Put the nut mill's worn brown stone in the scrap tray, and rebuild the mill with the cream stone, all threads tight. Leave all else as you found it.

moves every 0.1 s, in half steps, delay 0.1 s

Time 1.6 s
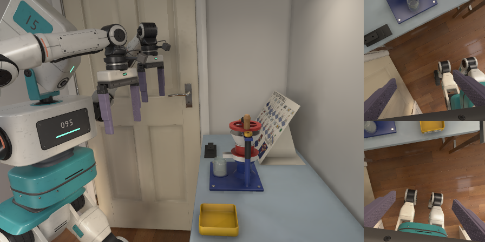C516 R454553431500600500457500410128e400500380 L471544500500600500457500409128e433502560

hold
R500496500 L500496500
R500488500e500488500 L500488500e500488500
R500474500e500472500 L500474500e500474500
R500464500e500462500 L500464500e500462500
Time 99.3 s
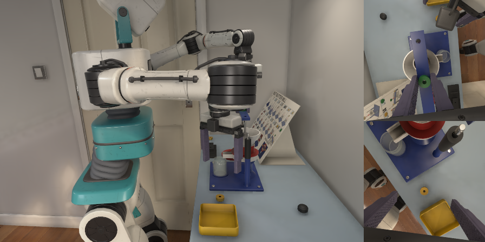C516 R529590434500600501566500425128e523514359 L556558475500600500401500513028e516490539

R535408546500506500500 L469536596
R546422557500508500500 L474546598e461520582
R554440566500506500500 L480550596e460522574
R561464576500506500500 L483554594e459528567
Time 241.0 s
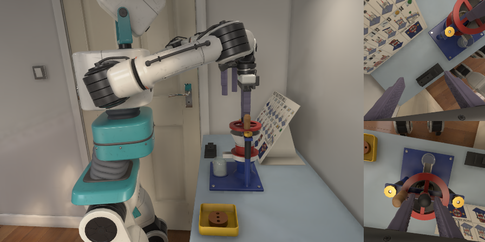C516 R559564470500600500512499599043e530495401 L555548525500600500440500420090e497494571

R502434473498506501500
R504438444500510500500
R506448417500512500540
R506460402500516500540
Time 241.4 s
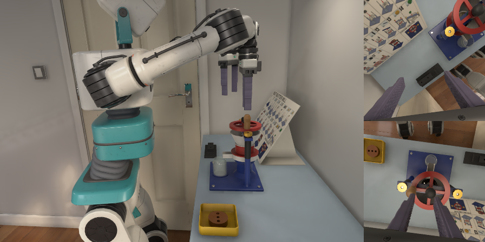C516 R559551464500600500517500599043e528489396 L555548525500600500440500420090e497494571

R506474395500518500540
R507484393500516500540
R508492390499516503531
R508500392499516503500e471504421
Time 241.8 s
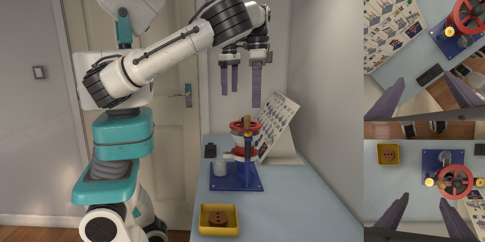C516 R561544441501600501529499596081e524487376 L555548525500600500440500420090e497494571

R508508397498514501500e469506426
R505518415498510501500
R503524440498506501500
R502518469
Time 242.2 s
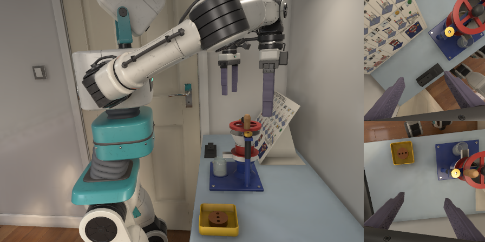C516 R562546419500600501539499592090e517489360 L555548525500600500440500420090e497493571

hold
R500500500
hold
hold
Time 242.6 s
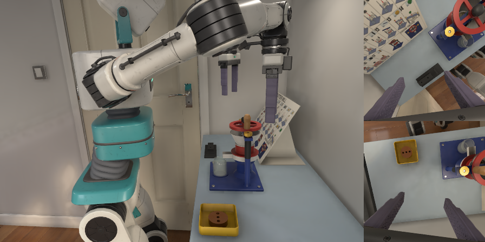C516 R562548415500600500540500592090e516490357 L555548525500600500440500420090e497493571

hold
hold
hold
hold
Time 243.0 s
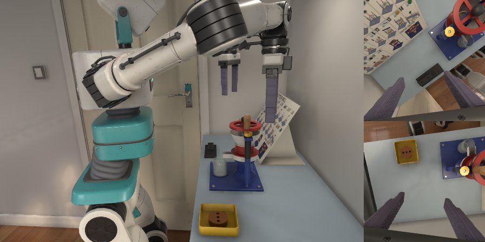C516 R562548415500600500540500592090e516490357 L555548525500600500440500420090e497493571

hold
hold
hold
hold
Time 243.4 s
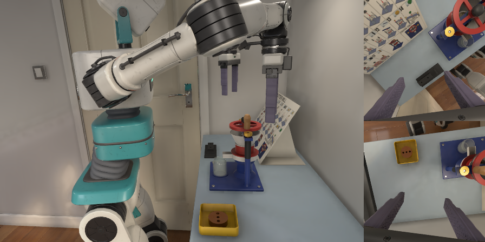C516 R562548415500600500540500592090e516490357 L555548525500600500440500420090e497493571

done
